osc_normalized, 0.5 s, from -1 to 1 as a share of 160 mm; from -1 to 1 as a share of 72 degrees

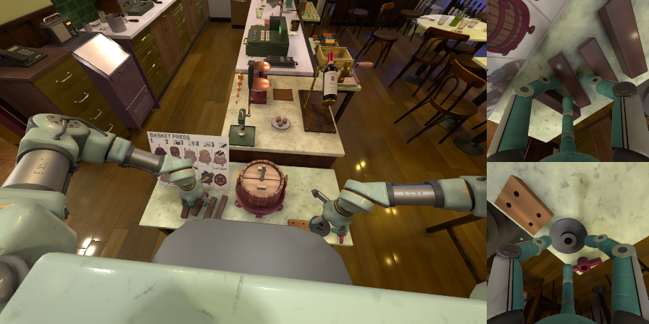R 328 -283 714, 0 0 -100, 31 -95 0, 59, tips 0 -37 146, 33 19 146, -32 19 146. L 377 231 686, 0 -1 -100, -29 -96 1, 38, tips 0 35 147, 20 -11 146, -20 -12 147. Base. Head 5 54. Camera 98 7 1388, 58 6 -81, 9 -100 0

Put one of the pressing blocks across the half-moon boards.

[0.000, 0.000, 0.000, 0.000, 0.000, 0.000, 0.17, 0.000, 0.000, 0.000, 0.000, 0.000, 0.000, 0.000, 0.000, 0.000, -0.002, 0.001, -0.030, 0.000, 0.000, 0.000, 0.47, 0.000, 0.000, 0.000, 0.000, 0.000, 0.000, 0.000, 0.000, 0.000, 0.000, 0.000, 0.000, 0.000, 0.000]
